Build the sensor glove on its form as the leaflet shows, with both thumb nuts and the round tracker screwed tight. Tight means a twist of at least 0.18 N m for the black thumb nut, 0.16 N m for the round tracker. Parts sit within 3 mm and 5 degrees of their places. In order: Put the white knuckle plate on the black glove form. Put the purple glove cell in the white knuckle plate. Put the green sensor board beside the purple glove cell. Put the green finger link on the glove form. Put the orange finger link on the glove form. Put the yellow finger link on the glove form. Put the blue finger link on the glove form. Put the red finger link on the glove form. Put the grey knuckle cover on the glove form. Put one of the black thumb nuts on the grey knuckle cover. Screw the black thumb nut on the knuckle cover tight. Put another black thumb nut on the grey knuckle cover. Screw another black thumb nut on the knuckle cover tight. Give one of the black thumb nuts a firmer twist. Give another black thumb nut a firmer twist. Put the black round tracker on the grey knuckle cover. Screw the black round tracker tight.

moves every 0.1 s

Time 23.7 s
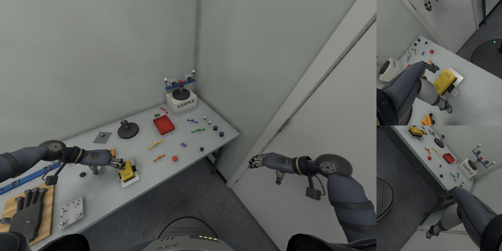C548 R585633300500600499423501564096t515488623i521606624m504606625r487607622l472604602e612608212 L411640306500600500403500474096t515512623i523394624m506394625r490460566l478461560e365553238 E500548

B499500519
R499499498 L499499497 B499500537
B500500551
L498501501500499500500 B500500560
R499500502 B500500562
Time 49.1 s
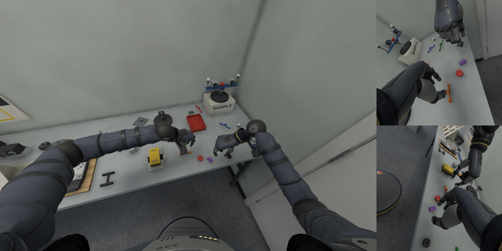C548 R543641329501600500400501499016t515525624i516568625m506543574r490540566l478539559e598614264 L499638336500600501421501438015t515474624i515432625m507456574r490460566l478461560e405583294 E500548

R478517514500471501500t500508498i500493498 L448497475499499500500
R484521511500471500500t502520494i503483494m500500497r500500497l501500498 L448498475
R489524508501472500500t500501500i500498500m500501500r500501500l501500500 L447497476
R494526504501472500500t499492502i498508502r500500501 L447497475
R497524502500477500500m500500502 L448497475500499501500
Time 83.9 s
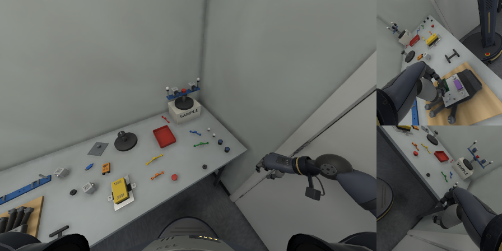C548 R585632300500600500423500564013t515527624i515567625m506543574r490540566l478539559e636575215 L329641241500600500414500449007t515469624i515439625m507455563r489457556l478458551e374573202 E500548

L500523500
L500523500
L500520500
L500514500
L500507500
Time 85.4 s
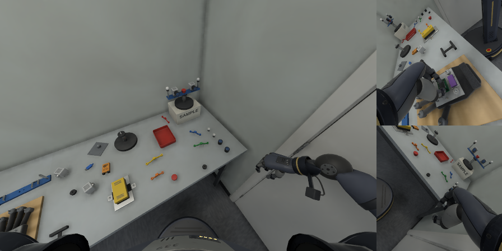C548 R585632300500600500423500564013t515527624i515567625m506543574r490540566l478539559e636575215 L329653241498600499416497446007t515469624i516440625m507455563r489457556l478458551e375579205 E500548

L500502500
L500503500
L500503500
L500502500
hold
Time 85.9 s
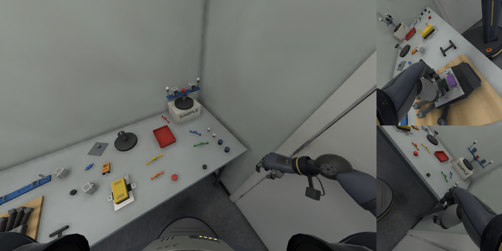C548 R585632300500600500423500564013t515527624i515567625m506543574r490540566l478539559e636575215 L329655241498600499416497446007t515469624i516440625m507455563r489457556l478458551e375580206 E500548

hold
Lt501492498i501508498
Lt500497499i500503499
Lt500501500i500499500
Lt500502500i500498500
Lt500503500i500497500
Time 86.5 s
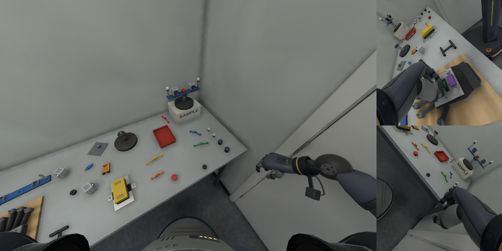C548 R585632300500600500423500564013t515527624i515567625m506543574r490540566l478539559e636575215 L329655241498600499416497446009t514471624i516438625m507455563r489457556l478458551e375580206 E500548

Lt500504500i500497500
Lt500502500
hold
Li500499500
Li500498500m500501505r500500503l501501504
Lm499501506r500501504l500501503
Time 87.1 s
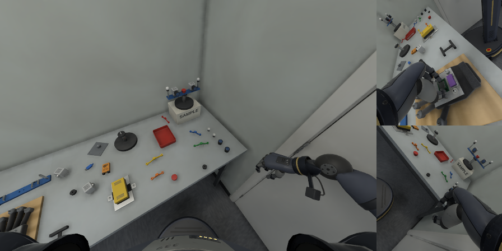C548 R585632300500600500423500564013t515527624i515567625m506543574r490540566l478539559e636575215 L329655241498600499416497446014t514474624i516434625m507455564r490458557l478459551e375580206 E500548

L500499500t501501500m499500506r500502507l501502506
L500496500m500500503r500501504l500500503
L501485501m500500502r500499503l500499503
L503475504i499500500m500500502r500500502l500500502
L513472517m500500502
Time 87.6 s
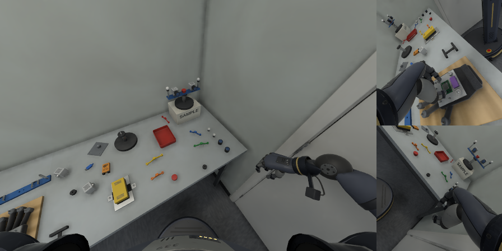C548 R585632300501600500423501564013t515527624i515567625m506543574r490540566l478539559e636575215 L330649242498600499416497446015t515474624i515432625m506456570r490458563l478459557e376577202 E500548

L523474531500501500500m500500502r500500502e505500488
L529483542500502500500m500500502r500500502l501500501
L532493547m500500502l501500501
L534499548500502499500m500500502r500501501
L534500549501502499500l500501501
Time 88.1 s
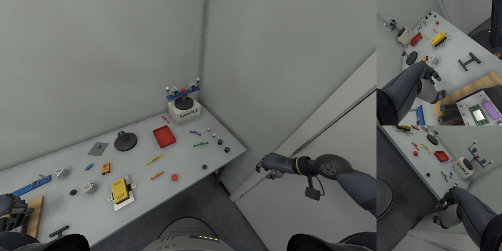C548 R585632300501600500423501564013t515527624i515567625m506543574r490540566l478539559e636575215 L346641264497600498414497449015t515474624i515432625m507456573r490459566l479460559e377579201 E500548

L534500549501502499500e494501516
L535500547501502499500e492499519
L538500545501502500500e493500519
L542500542501502500500e494500519
L546500537501502499500
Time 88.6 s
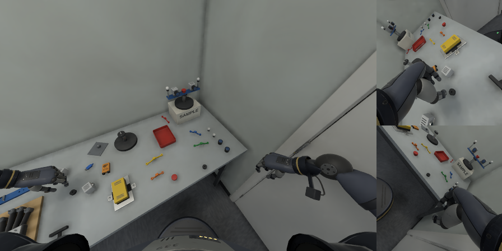C548 R585632300500600500423500564013t515527624i515567625m506543574r490540566l478539559e636575215 L366641290498600498412497452015t515474624i515432625m507456574r490460566l478461560e373579211 E500548

L549500532501502499500
L552500527501503500500
L553500525501503500500e495496518
L554500524501502499500
L554500523501502499500
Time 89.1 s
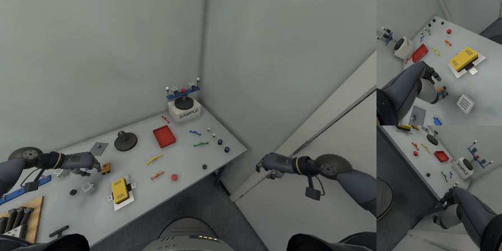C548 R585632300501600500423500564013t515527624i515567625m506543574r490540566l478539559e636575215 L395641305498600499410498457015t515474624i515432625m507456574r490460566l478461560e371578221 E500548

L554500523501503499500
L554500523
L554500524501502499500
L554501524501503500500
L554500524501503500500
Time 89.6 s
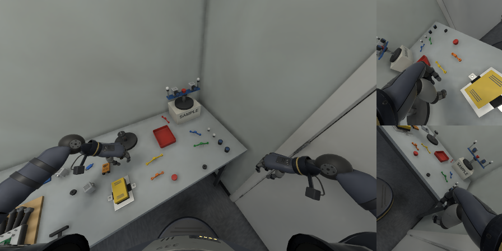C548 R585632300501600500423501564013t515527624i515567625m506543574r490540566l478539559e636575215 L425641318498600499408498461015t515474624i515432625m507456574r490460566l478461560e375589238 E500548

L554500524500502499500
L555500523500502499500
L555500523501503500500
L554500523501503500500
L554499523501502499500
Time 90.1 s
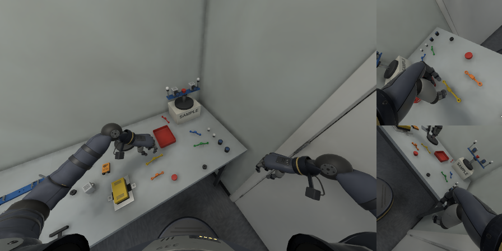C548 R585632300501600500423501564013t515527624i515567625m506543574r490540566l478539559e636575215 L456641331499600499406499466015t515474624i515432625m507456574r490460566l478461560e392603260 E500548

L554499523501502499500
L554500522501502500500e543512534
L554500522500502500500
L554499523500503500500
L554499523
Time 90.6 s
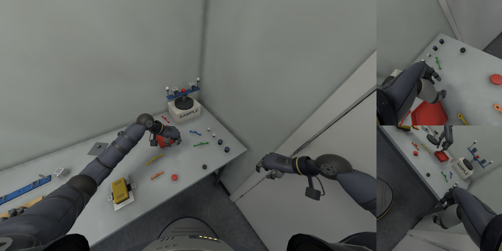C548 R585632300501600500423501564013t515527624i515567625m506543574r490540566l478539559e636575215 L486641344499600499404499471015t515474624i515432625m507456574r490460566l478461560e416608279 E500548

L554500522501502499500
L554500522501502499500
L553502523e545487525
L550510521501501499500e544486520
L543519518501502499500e542489513
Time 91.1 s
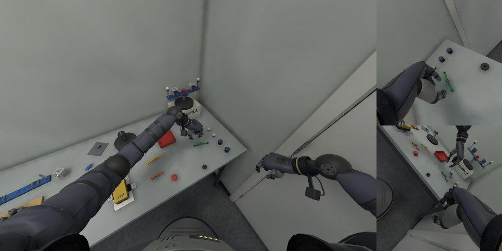C548 R585632300501600500423501564013t515527624i515567625m506543574r490540566l478539559e635575215 L515643357500600499404499474015t515474624i515432625m507456574r490460566l478461560e441603294 E500548

L528527512
L513530507
L503527503
L499519500
L499510499
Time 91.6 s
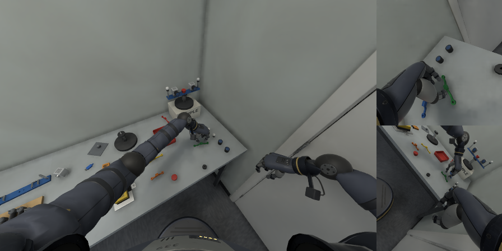C548 R585632300500600500423500564013t515527624i515567625m506543574r490540566l478539559e636575215 L524656361500600500403500475015t515474624i515432625m507456574r490460566l478461560e453602295 E500548

hold
hold
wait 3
L499500500
hold
hold
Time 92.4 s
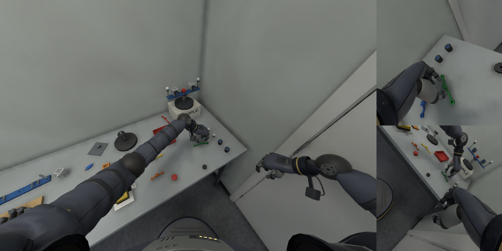C548 R585632300500600500423500564013t515527624i515567625m506543574r490540566l478539559e636575215 L523657361500600500403500475015t515474624i515432625m507456574r490460566l478461560e452602294 E500548

L499504500
L499508500e499498502
L499509499e498497503
L499507500e499498502
L499505500
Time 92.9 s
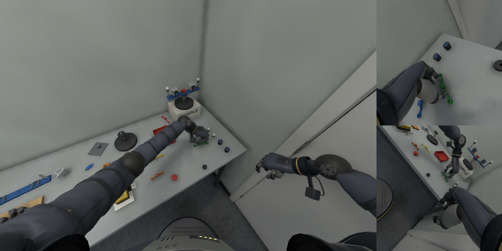C548 R585632300500600500423500564013t515527624i515567625m506543574r490540566l478539559e636575215 L523661360500600500403500475015t515474624i515432625m507456574r490460566l478461560e452602295 E500548

L500501500
hold
hold
Lt500497500i500504500
Lt500496500i501505500
Lt500496500i501505500
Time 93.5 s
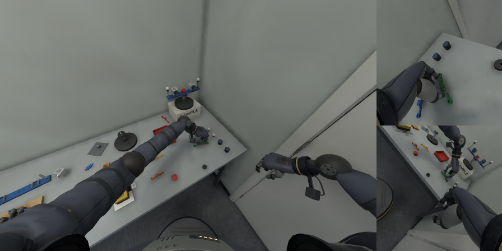C548 R585632300500600500423500564013t515527624i515567625m506543574r490540566l478539559e636575215 L523661361500600500403500475010t515472624i515436625m507456574r490460566l478461560e452602295 E500548

Lt500496500i501505500
Lt500497500i500505500
Lt500497500i500505500
Lt500496500
Lt500497499i500504499l501500499
Lt500493498i501508497m500500498r500500497l501499498
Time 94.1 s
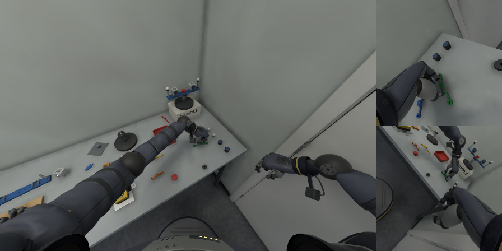C548 R585632300500600500423500564013t515527624i515567625m506543574r490540566l478539559e636575215 L523661361500600500403500475005t515469625i516441626m506456574r490460566l478461560e452602295 E500548

Lt501489497i502511496m500500497l501500497
Lt501489497m500500497r500500497l501500497
Lt501488497i502511497m500500497r500500497l501500497
Lm500500497r500500497
Lm500500497r500500497l500500498
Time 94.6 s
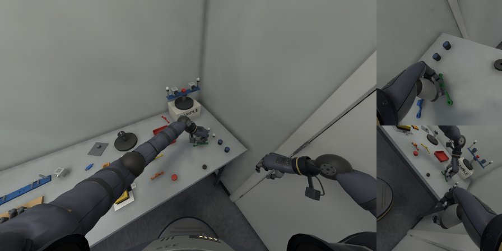C548 R585632300500600500423500564013t515527624i515567625m506543574r490540566l478539559e636575215 L523661361500600500403500475004t515468624i516442626m507456569r490460561l479461555e452602295 E500548

Lm500500497r500499497l500500498
L500498500
L499486500500499500500m500500497r500499497l500499498
L497472499500495500500
L488462496500487500500i501511496m500500497r500499498
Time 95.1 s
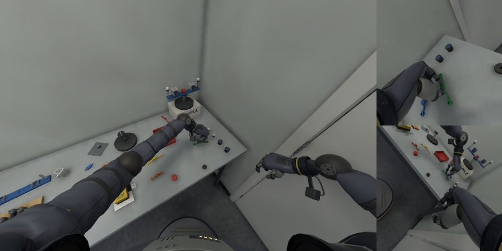C548 R585632300500600500423500564013t515527624i515567625m506543574r490540566l478539559e635575215 L522655360500600500404500471004t515468624i516442626m507456565r490459557l478460552e449602295 E500548

L477459491500479500500m500499498l500499499
L462469486500475500500
L450482483500475500500r500499499l500499499
L444493481499476500500
L444498480499477500500
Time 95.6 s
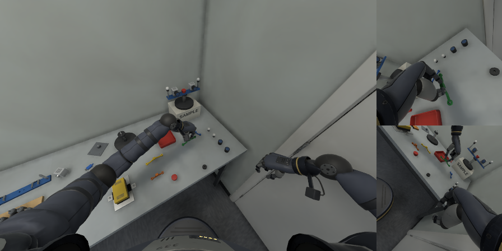C548 R585632300500600500423500564013t515527624i515567625m506543574r490540566l478539559e636575215 L501641353500600501426501433004t515468624i516442626m507455563r490458556l478458551e425608284 E500548

L444500480499478500500
L443501480499480500500
L442501481499482501500
L442500482500484501500
L442500485500485501500
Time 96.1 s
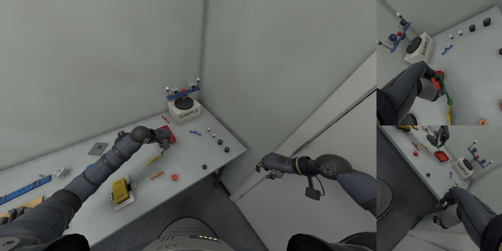C548 R585632300500600500423500564013t515527624i515567625m506543574r490540566l478539559e636575215 L470640342500600501455501411004t515468624i516442626m507455563r490458556l478458551e403610264 E500548

L441501488499486500500
L441500492499488500500
L440500496500490501500
L440500500500491501500
L440500501499491500500
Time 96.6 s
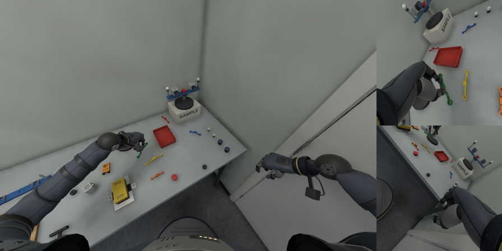C548 R585632300500600500423500564013t515527624i515567625m506543574r490540566l478539559e636575215 L437640338500600501476501403004t515468624i516442626m507455563r490458556l478458551e385600248 E500548

L441499501499492500500
L441499502500493500500
L442499502500494501500
L445499501500495501500
L452500501500496500500
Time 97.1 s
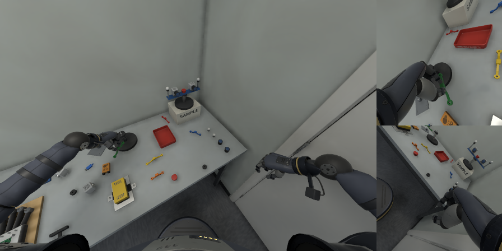C548 R585632300500600500423500564013t515527624i515567625m506543574r490540566l478539559e636575215 L405640338500600500489500401004t515468624i516442626m507455563r490458556l478458551e374586239 E500548

L460500501500497500500
L471499501
L480499501
L490500500
L497500500500499500500
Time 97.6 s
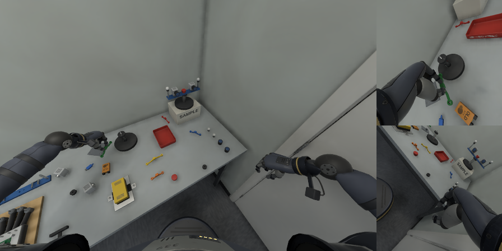C548 R585632300500600500423500564013t515527624i515567625m506543574r490540566l478539559e636575215 L390640338500600500491500400004t515468624i516442626m507455563r490458556l478458551e371579237 E500548

hold
hold
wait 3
L501500500
hold
hold
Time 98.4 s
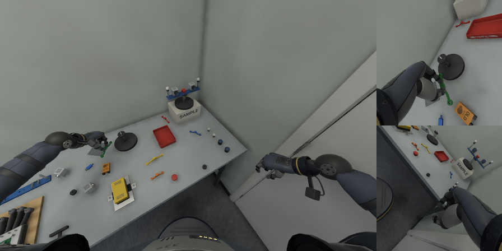C548 R585632300500600500423500564013t515527624i515567625m506543574r490540566l478539559e636575215 L390640338500600500492500400004t515468624i516442626m507455563r490458556l478458551e371580237 E500548

hold
B500500504
B500500514
B500500528
L499501499 B500500542
R498499501 L498501498 B500500554
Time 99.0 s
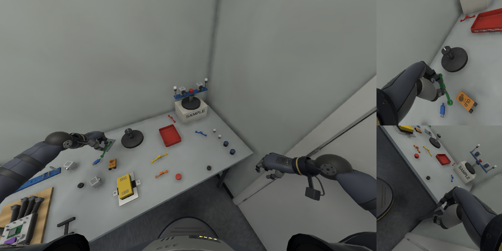C548 R585632300500600500423500564013t515527624i515567625m506543574r490540566l478539559e635575215 L390640338500600500492500400004t515468624i516442626m507455563r490458556l478458551e371580237 E500548

B500500563
B500500568
R500500500 B500500571
B500500571
B500500567
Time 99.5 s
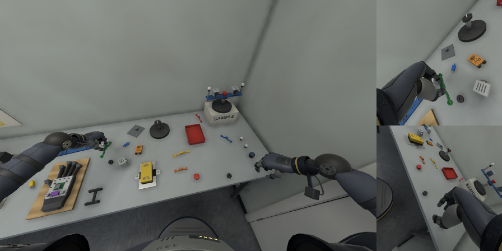C548 R585632301500600500423501564013t515527624i515567625m506543574r490540566l478539559e636575215 L390640338500600500492500400004t515468624i516442626m507455563r490458556l478458551e371579237 E500548

B500500561
B500500552
B500500540
R501500499 B500500526
L501499501 B500500512
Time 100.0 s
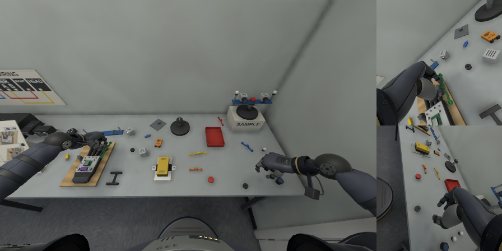C548 R585632301501600500423501564013t515527624i515567625m506543574r490540566l478539559e636575215 L390640338500600500492500400004t515468624i516442626m507455563r490458556l478458551e371579237 E500548

L502499501
hold
R501500500
hold
hold
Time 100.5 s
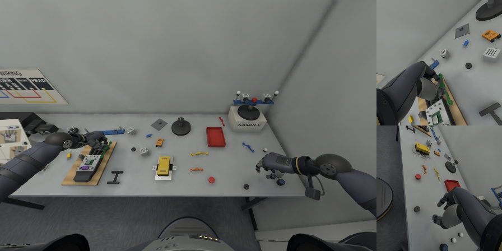C548 R585632301500600500423500564013t515527624i515567625m506543574r490540566l478539559e636575215 L390640338500600500492500400004t515468624i516442626m507455563r490458556l478458551e371580237 E500548

L489501503
L477502507
L468503510
L463506512
L465511511
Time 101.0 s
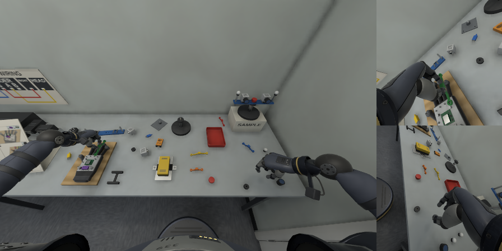C548 R585632301500600500423500564013t515527624i515567625m506543574r490540566l478539559e636575215 L377641342500600500492500400004t515468624i516442626m507455563r490458556l478458551e371581240 E500548

L472515508
L484517504
L494515502
L499509501
L500503500
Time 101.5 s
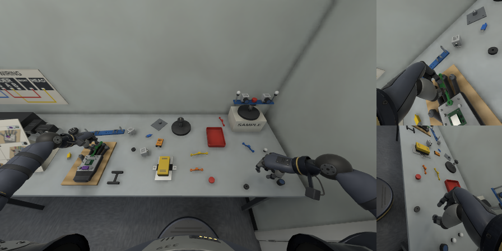C548 R585632301500600500423500564013t515527624i515567625m506543574r490540566l478539559e636575215 L369649345500600500492500400004t515468624i516442626m507455563r490458556l478458551e374586244 E500548

hold
hold
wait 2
L500500500501499500500
L501501501501498500500
L501501501
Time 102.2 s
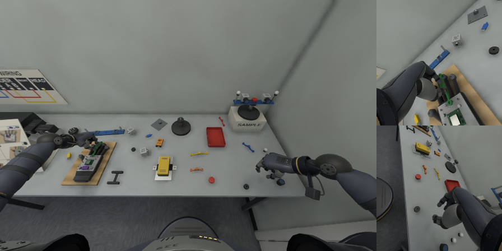C548 R585632301500600500423500564013t515527624i515567625m506543574r490540566l478539559e636575215 L369649345500600501493501400004t515468624i516442626m507455563r490458556l478458551e374586243 E500548

L500502501
hold
L500503500
L500503500
L500503500
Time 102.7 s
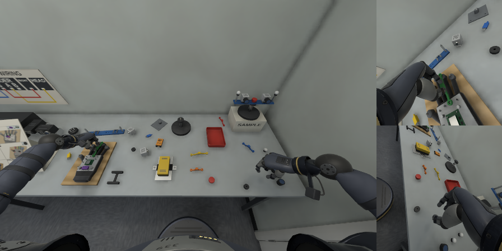C548 R585632301500600500423500564013t515527624i515567625m506543574r490540566l478539559e636575215 L369651345500600501494501400004t515468624i516442626m507455563r490458556l478458551e375587244 E500548

L500503500
L500504500
hold
L501501500
hold
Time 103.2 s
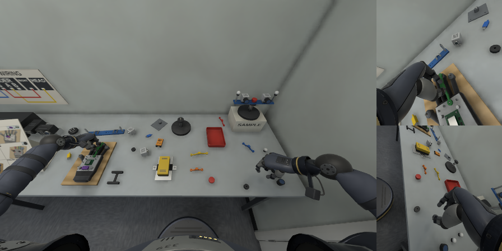C548 R585632301500600500423500564013t515527624i515567625m506543574r490540566l478539559e636575215 L369652345500600501494501400004t515468624i516442626m507455563r490458556l478458551e375587244 E500548

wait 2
Lt501494498i501505498
Lt500501500i500501500
Lt500502500i500499500
Lt500503500i500498500
Lt500503500i499496500
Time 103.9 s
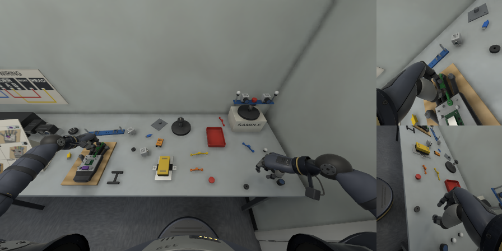C548 R585632301500600500423500564013t515527624i515567625m506543574r490540566l478539559e636575215 L369652345500600501494501400008t515471624i516440626m507455563r490458556l478458551e375588244 E500548

Lt500506500i499491500m500500502r500501502l500501501
Lt500503500i499493500m500499504r500503503l501503503
Lm500500505r500501506l501502505
Lm499502507r500501504
Lr500500503l500500502
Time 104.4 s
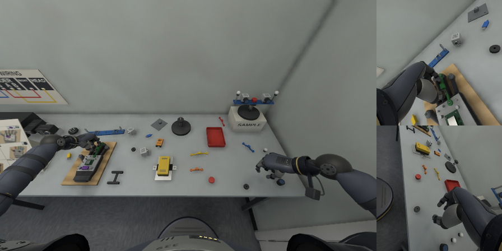C548 R585632301500600500423500564013t515527624i515567625m506543574r490540566l478539559e636575215 L369652345500600501494501400016t515475624i515432626m507456569r490460561l479461555e375588244 E500548

Lm500501504r500500502l500500502
L500499500m500500502r500500502
Lm500500502r500500502
L500499500r500500502l500500502
L501492500m500499501r500500502
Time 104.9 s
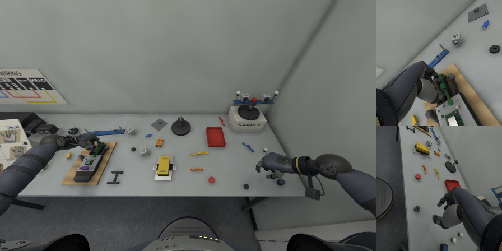C548 R585632301500600500423500564013t515527624i515567625m506543574r490540566l478539559e636575215 L369652345500600501494501400015t515475624i515432626m506457573r490460565l478461558e375587244 E500548

L502479499500501500500m500499501
L514474497500504500500l501500501
L534478493500508500500
L550486490500511500500
L557494490500513500500
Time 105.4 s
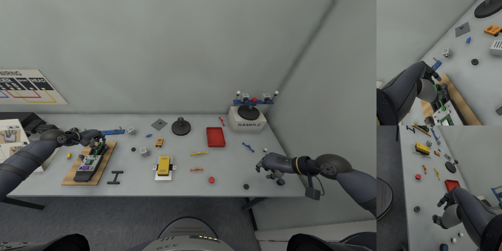C548 R585632301500600500423500564013t515527624i515567625m506543574r490540566l478539559e636575215 L386641342499600501480501402015t515475624i515432626m506456574r490460566l479461559e372582240 E500548

L559499489499514500500
L559500489499516499500
L559500489500517499500
L559500489500517500500
L559500489500518500500
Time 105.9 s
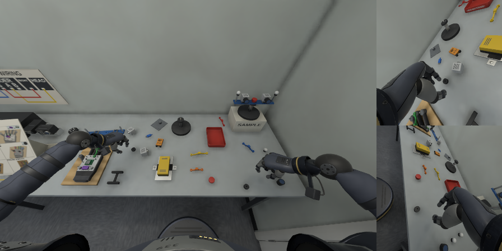C548 R585632301501600500423501564013t515527624i515567625m506543574r490540566l478539559e636575215 L419641336499600501451500413015t515475624i515432626m506456574r490460566l479461559e374586242 E500548

L559500489500519499500
L559500489499519499500
L559500489499519500500
L559500489500519500500
L559500489500519499500
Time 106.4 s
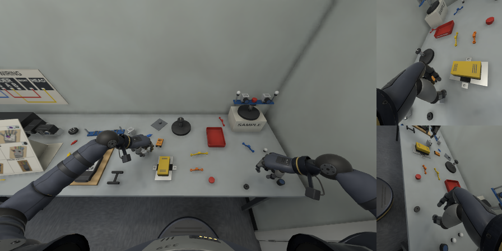C548 R585632301501600500423501564013t515527624i515567625m506543574r490540566l478539559e636575215 L452641330500600500423500436015t515475624i515432626m506456574r490460566l479461559e383597252 E500548

L559500489500519499500
L559500489500519500500
L559500489500518500500
L559500489500518500500
L559500489500517500500
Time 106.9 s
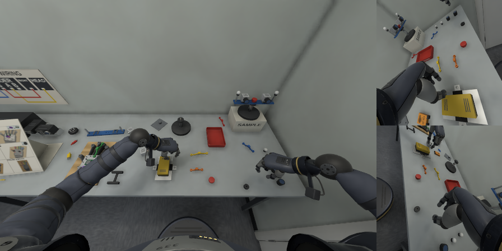C548 R585632301501600500423501564013t515527624i515567625m506543574r490540566l478539559e636575215 L485641324499600501405500468015t515475624i515432626m506456574r490460566l479461559e400607267 E500548

L559500489500516500500
L557505489499514500500
L553512490499513499500
L542521492500511499500
L526529494501508499500
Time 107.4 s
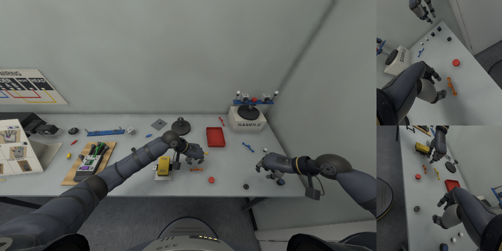C548 R585632301500600500423500564013t515527624i515567625m506543574r490540566l478539559e635575215 L513649319499600500400499492015t515475624i515432626m506456574r490460566l479461559e422612278 E500548

L511529497501505499500
L502523499500503500500
L500515499
L500507500
hold
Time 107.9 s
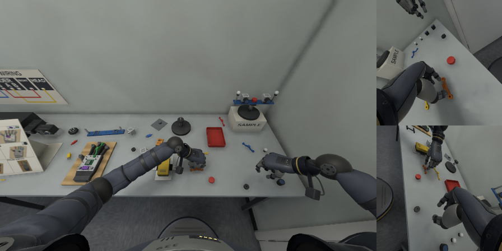C548 R585632301500600500423500564013t515527624i515567625m506543574r490540566l478539559e636575215 L514658319499600500400499496015t515475624i515432626m506456574r490460566l479461559e425614277 E500548

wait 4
L500499500
hold
hold
hold
L499504500
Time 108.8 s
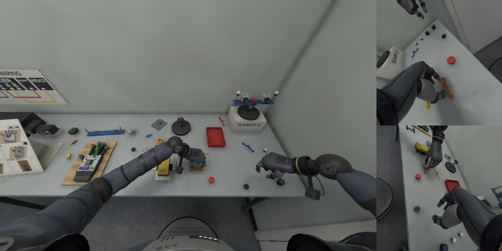C548 R585632301500600500423500564013t515527624i515567625m506543574r490540566l478539559e636575215 L514658319500600500400500496015t515475624i515432626m506456574r490460566l479461559e425614277 E500548

L499509500
L499510499
L500507499
L500504500
hold
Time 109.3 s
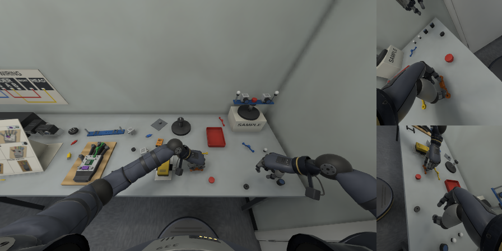C548 R585632301500600500423500564013t515527624i515567625m506543574r490540566l478539559e636575215 L514661319499600500400499496015t515475624i515432626m506456574r490460566l479461559e425615276 E500548

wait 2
Lt500495500i501507500
hold
Lt500495500i501507500
Lt500496500i501507500
Lt500496500i501507500
